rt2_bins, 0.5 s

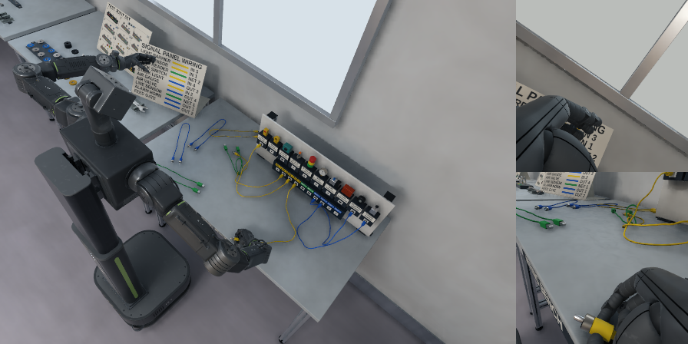R 304 -387 -1, -32 50 -81, 80 59 5, 4, tips 16 25 90, 16 47 93, 5 36 55, -8 34 50, -18 33 45. L 507 402 386, 55 -79 -26, -82 -57 0, 81, tips 13 10 103, 18 -89 104, 3 -90 105, -11 -90 102, -24 -88 86. Base. Camera -239 -775 1390, 51 32 -79, 66 -74 13

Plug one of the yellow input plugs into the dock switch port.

0 128 128 128 128 128 128 224 127 126 128 128 130 128 128 128 131 128 128 130 128 128 130 128 128 128 128 128 128 0 128 128 128 128 128 128 128 128 128 128 128 128 128 128 128 128 128 128
